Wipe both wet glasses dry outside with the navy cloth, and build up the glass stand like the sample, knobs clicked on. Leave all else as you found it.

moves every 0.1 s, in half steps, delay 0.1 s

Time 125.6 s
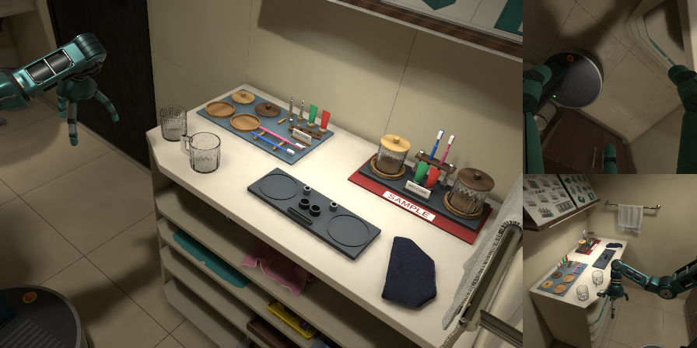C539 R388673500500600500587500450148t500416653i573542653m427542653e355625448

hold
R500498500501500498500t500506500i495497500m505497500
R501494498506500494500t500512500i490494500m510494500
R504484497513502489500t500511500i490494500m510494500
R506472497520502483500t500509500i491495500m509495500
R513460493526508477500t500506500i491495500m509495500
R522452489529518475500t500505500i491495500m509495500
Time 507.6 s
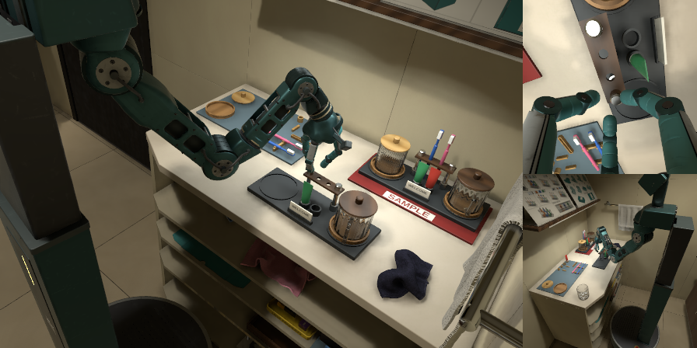C539 R548675475499600503400499497031t500477652i520512653m479512652e484661455

R508494535500520500500t500499500
R509492548500538497500
R510492554504552490500
R508494549510558481500
R507496542518556473500
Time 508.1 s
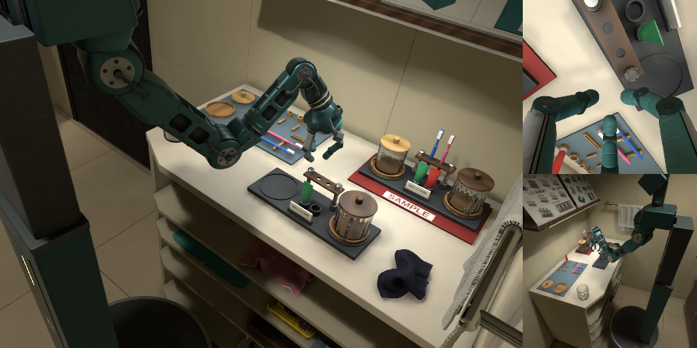C539 R550673486507600505405505532032t500476652i521512653m479512652e484658464

R504496534523554467500
R502498530528550466500
R502500530530548465500
R503500528535546467500
R503500528540544469500
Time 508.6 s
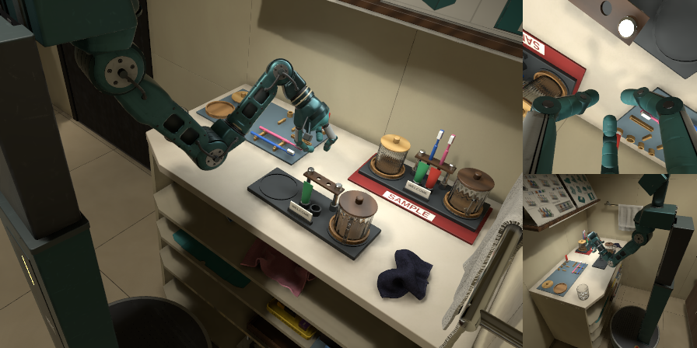C539 R552672495541589518433516572032t500476652i521512653m479512652e474664466

R503502528545544474500
R503500528546544478500
R503500528549542481500
R505500530552540486500
R506502531554538493500
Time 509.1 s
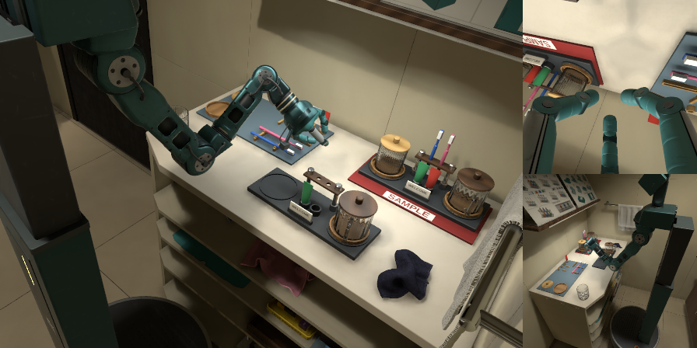C539 R554672503567568531467490594032t500476652i521512653m479512652e467667465

R508500530557538499500
R506500531557536505500
R506500531557536510500
R506500531555534514500
R508500530556534517500
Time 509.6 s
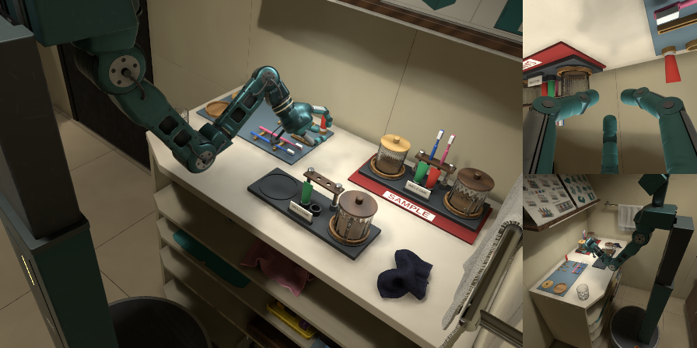C539 R556672511576554537499444583032t500476652i521512653m479512652e469665467

R506500528556532520500
R506498528557532521500
R508498530556530523500
R508500530553530526500
R506500528553530529500
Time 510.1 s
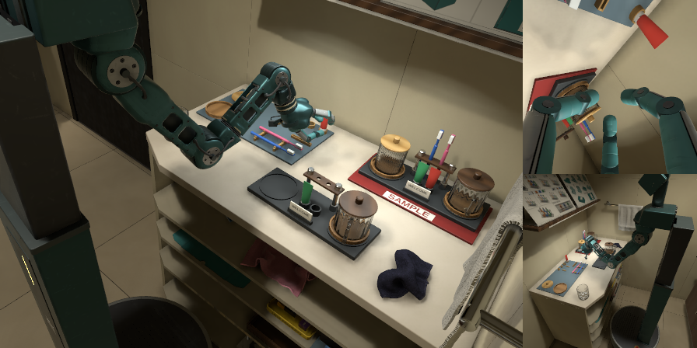C539 R557671519577549541532415542032t500476652i521512653m479512652e474662468

R506498528553530529500
R506500528552530530500
R506498528552530533500
R506500528549530536500
R508500527543532539500
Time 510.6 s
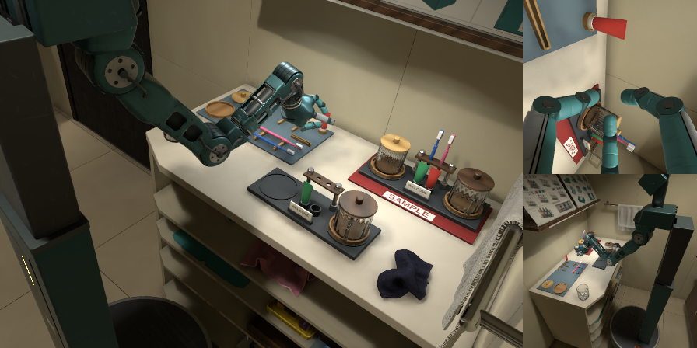C539 R559671526575552542561421489032t500476652i521512653m479512652e479660467

R508498527539534543500
R506498528535534545500
R508498527531536546500
R508500527525538549500
R509500525519540549500
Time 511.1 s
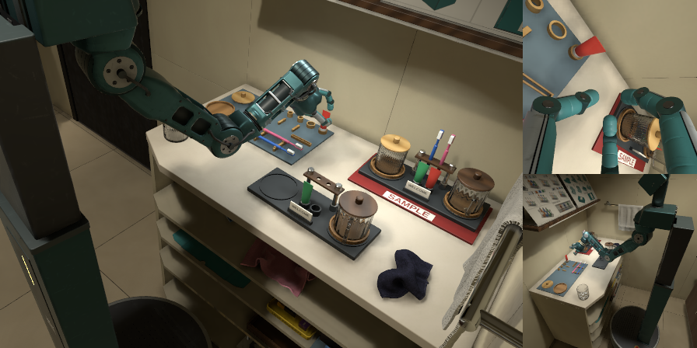C539 R561672533564568537575459448032t500476652i521512653m479512652e487652470

R506498525517542549500
R506498525512544548500
R506500525509548545500
R506500525509550542500
R506500525509554539500
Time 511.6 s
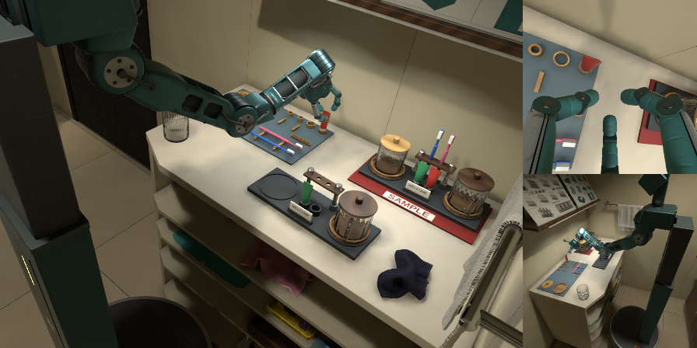C539 R562672540543587523555495417032t500476652i521512653m479512652e494640477

R508500527509556534500
R508502527510560529500
R506504528510562524500
R506502528512562520500
R506502528513562515500
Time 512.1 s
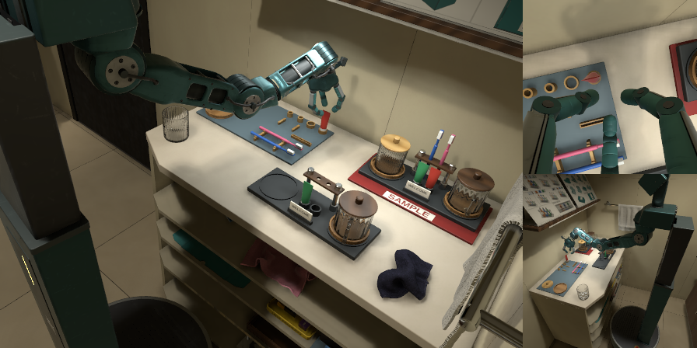C539 R564673546529595512504512401032t500476652i521512653m479512652e496632483

R506504525513564515500
R506508525513564512500
R503506525514560508500
R502508521513550504500
R503510517511540503500
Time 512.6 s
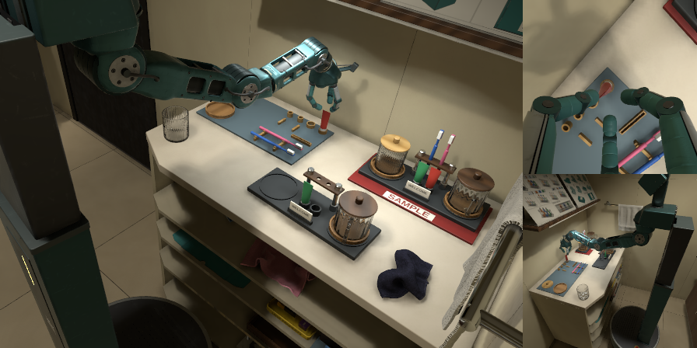C539 R565674553525596510452521415032t500476652i521512653m479512652e493629488

R503510511507526501500
R500508506504514501500
R499504501503506500500
R500502500
hold
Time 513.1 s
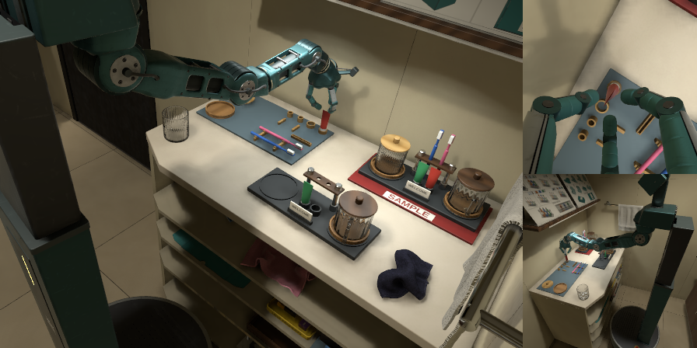C539 R565676554526596510441524423032t500476652i521512653m479512652e492629490

hold
R499508499
R499518499499502499500
R499528499
R500532500
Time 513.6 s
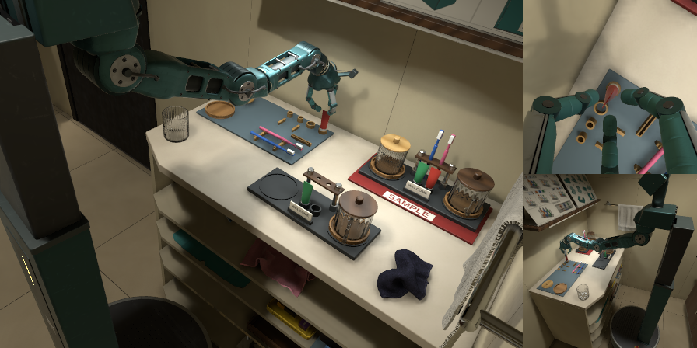C539 R565679554526596510440524424032t500476652i521512653m479512652e491629490

R500526500
R500516500
R500508500
hold
hold
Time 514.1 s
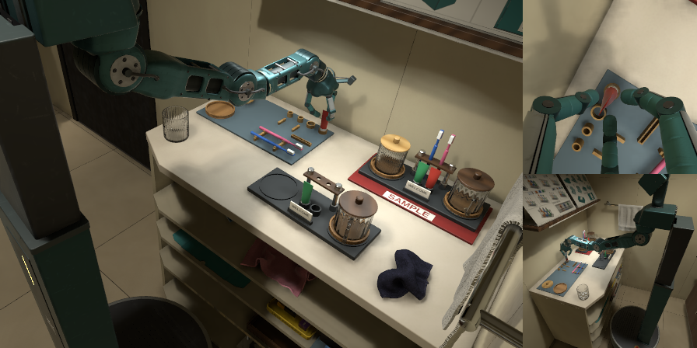C539 R565683554526596510440524424032t500476652i521512653m479512652e491629490

hold
Rt500505500i495497500m503498501
hold
Rt500505500i495497500m504498500
Rt500505500i495497500m505497500
Rt500505500i495497500m505497500
Rt500505500i495497500m505497500
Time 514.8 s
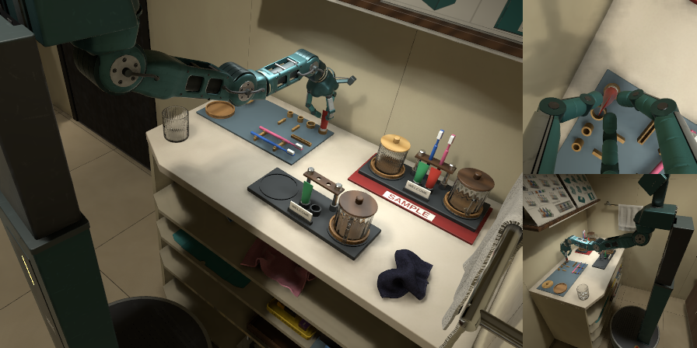C539 R565683554526596510440524424021t500482652i516509653m483510653e491629490

Rt500505500i495497499m505497499
Rt500505500i495497499m505497499
Rt500500499i495497500m505497500
Rt500503498i496498498m503498498
R500500500t500507496i492495495m508495495
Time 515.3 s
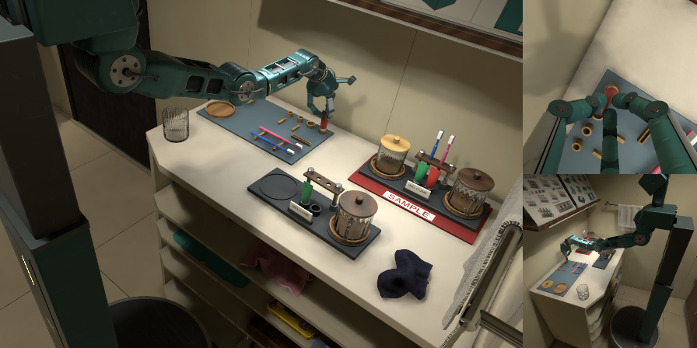C539 R565683554526596510440524424009t500486653i510506653m489506653e491629490

Rt500513494i489493492m511493492
R500496500i489493492m511493493
R500490500m509494495
R500476500t500512494i490494493m510494494
R500456500
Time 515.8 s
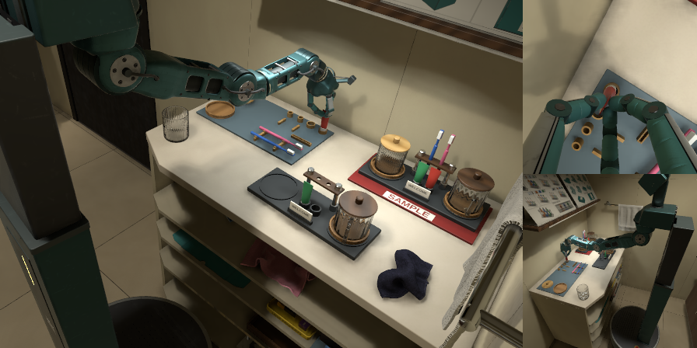C539 R565682554526596509440524423004t500486653i506504650m492505650e491629490

R498432487500500500500
R496410466499500501500
R492404439496502501500
R487412418494502503500
R484430401492502503500
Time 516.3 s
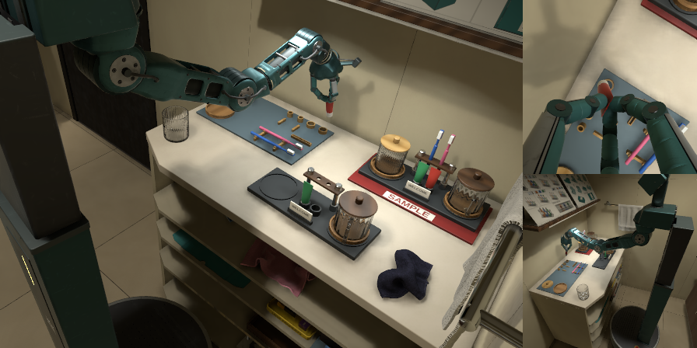C539 R564662545526596508440523424002t500487652i506503650m493504650e491634486

R485446391490502504500
R484460384492502506500
R482470380490502507500
R482480377490502507500
R483486379492502506500
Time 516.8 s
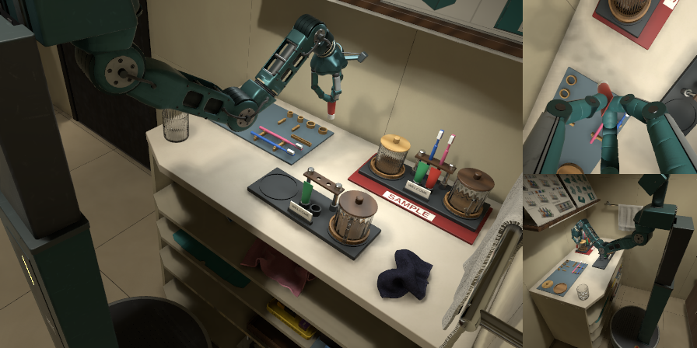C539 R559650517523597501438516423002t500487652i506503650m493504650e494642474

R482496377493504504500
R482502377
R482508377496502499500
R481514376496502496500
R481524379496502496500
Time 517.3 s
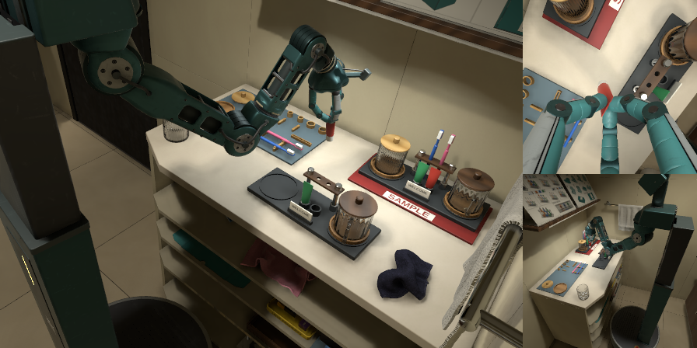C539 R555649488522598497436512424002t500487652i506503650m493504650e495649461

R482534383494502500500
R484548390493502510500
R487562401493502521500
R491572428493502524500
R496576460496502516500
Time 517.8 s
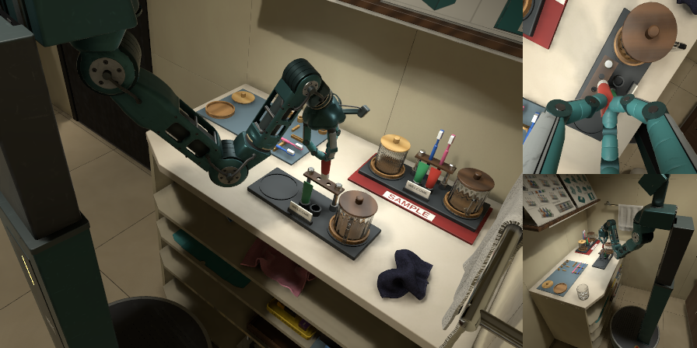C539 R550660459517598493435506425002t500487652i506503650m493504650e490658444

R498564487
R499544499
R499524501
R500514500
hold
